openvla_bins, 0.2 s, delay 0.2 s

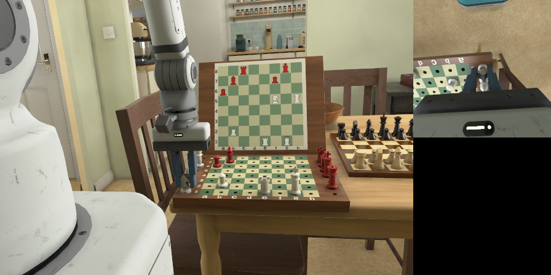R -44 91 704, 7 96 27, -98 2 18, 20. Base. Camera 1075, -7 -96 -27

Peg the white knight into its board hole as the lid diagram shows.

128 125 127 128 128 128 0 128 128 128
